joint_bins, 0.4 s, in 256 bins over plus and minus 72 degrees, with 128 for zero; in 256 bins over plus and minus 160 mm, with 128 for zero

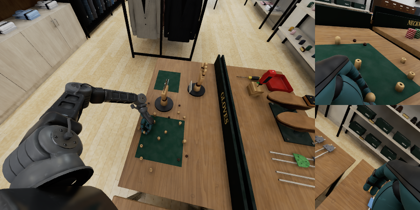R joints 36 106 -28 131 -110 78 -103, 422 -458 1123, 0 1 -100, 76 -65 0, 56, tips 15 11 124, 24 82 125, 6 82 125, -10 41 66. L joints 23 67 -60 80 131 -72 -64, 308 342 761, -62 -34 -71, -48 88 0, 5, tips 15 -33 124, 16 -61 125, 6 -45 63, -10 -43 56. Torso joints 369. Base. Head 53 56. Camera 203 57 1522, 34 45 -83, 80 -60 0

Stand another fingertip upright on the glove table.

128 128 128 128 128 128 128 148 128 128 128 128 128 128 128 128 128 128 128 128 128 127 128 127 128 128 127 25 127 139 130 127 117 131 128 128 128 128 128 128 128 128 128 128 128 128
